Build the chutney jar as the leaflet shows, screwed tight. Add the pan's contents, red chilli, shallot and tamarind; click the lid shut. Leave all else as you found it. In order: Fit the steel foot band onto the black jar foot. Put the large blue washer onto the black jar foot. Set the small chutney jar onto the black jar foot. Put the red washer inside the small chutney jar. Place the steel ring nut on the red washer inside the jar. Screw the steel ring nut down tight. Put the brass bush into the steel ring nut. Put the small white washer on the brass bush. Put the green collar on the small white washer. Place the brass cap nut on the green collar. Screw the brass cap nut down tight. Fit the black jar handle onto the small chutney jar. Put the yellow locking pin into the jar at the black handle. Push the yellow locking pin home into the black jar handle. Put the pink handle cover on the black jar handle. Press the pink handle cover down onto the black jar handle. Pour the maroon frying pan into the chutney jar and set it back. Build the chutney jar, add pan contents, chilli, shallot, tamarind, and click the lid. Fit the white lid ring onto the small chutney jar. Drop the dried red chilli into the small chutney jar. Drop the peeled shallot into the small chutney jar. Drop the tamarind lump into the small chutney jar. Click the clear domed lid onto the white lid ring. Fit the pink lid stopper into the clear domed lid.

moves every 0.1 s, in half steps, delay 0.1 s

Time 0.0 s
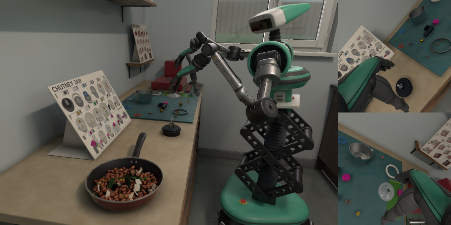C519 R528554641501600500412500547096t515488623i521606624m504606625r487607622l472604602e617530675 L523563510500600500588500452096t515512623i521394624m504394625r487393622l472396602e598573474

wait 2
Li501500500r500511501l500502501
Li502500500m501500500r500542494l502524507
Li502500500m502500500r502563467l506554496
Lm502500500r503551448l507561468
Ll505539455
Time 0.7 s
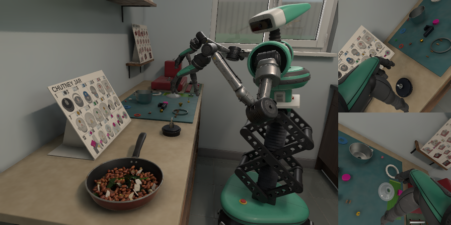C519 R528554641501600500412500547096t515488623i521606624m504606625r487607622l472604602e617530675 L523563510500600500588500452096t515512623i523395624m505394625r488437613l474423609e598573474

Ll501511465
Ll500499484
Lr500499495l500499494
L501504510l501500497
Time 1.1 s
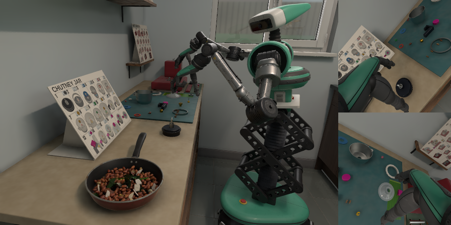C519 R528554641501600500412500547096t515488623i521606624m504606625r487607622l472604602e617530675 L523563510500600500588500452096t515512623i523394624m506394625r490461571l478461563e598573474

L500514524
L499524540500498500500
L500534554
L500544574500498500500
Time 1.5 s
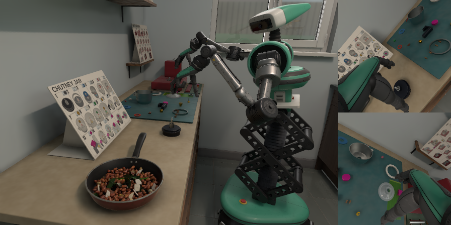C519 R528554641501600500412501547096t515488623i521606624m504606625r487607622l472604602e617530675 L523566515500600500588500452096t515512623i523394624m506394625r490460566l479461560e598574475

L499554590
L500558600500496502500
L500560602
L500562602502496502500
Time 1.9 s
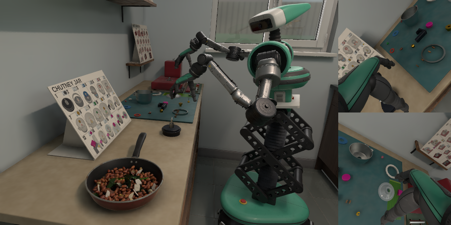C519 R528554641501600500412500547096t515488623i521606624m504606625r487607622l472604602e617530675 L522577533501600499589499454096t515512623i523394624m506394625r490460566l479461560e597574476

L500562604
L500560602502498502500
L500560600500496502500
L499552586
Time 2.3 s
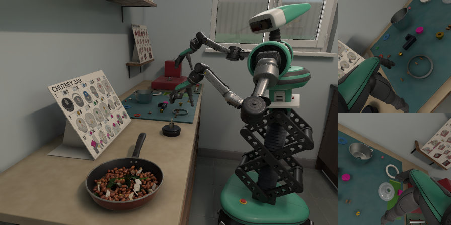C519 R528554641501600500412500547096t515488623i521606624m504606625r487607622l472604602e617530675 L522590554500600500590499456096t515512623i523394624m506394625r490460566l479461560e589574480

L500538568
L500528550
L501522538
L500514524
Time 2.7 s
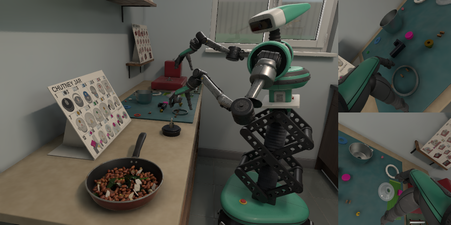C519 R528554641501600500412501547096t515488623i521606624m504606625r487607622l472604602e617530675 L522599569500600499590500457096t515512623i523394624m506394625r490460566l479461560e583579489

hold
hold
hold
L500500500500498500500
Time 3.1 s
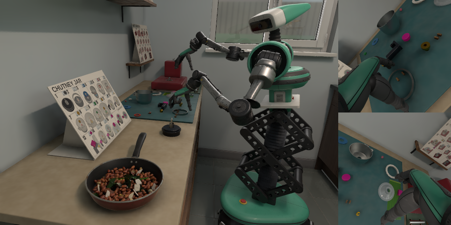C519 R528554641501600500412501547096t515488623i521606624m504606625r487607622l472604602e617530675 L522601572500600500590500457096t515512623i523394624m506394625r490460566l479461560e583580491

L500504500
L498508498
L498510498
L498510498
